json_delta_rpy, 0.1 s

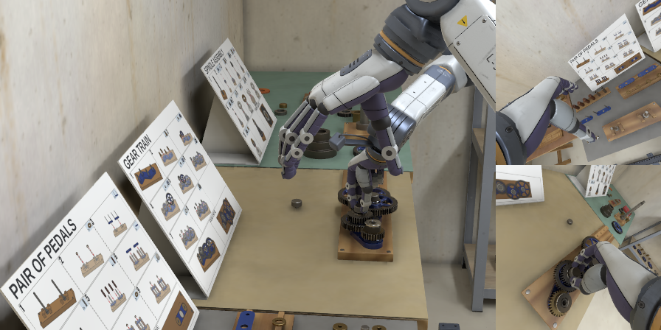R 416 -364 85, 1 1 -100, 36 -93 -1, 17, tips 14 30 124, 24 62 125, 6 62 124, -10 43 56, -22 42 51. L 440 337 417, 0 0 -100, -100 0 0, 96, tips 15 12 123, 21 -106 124, 4 -106 125, -13 -107 122, -28 -104 102. Base. Camera 422 1222 727, 13 -93 -33, -99 -14 -2

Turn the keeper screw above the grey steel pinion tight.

{"right": {"position": {"x": -0.1, "y": 0.2, "z": 0.9}, "rotation": {"roll": -0.1, "pitch": 0.1, "yaw": -1.4}, "grip": 0.02}}
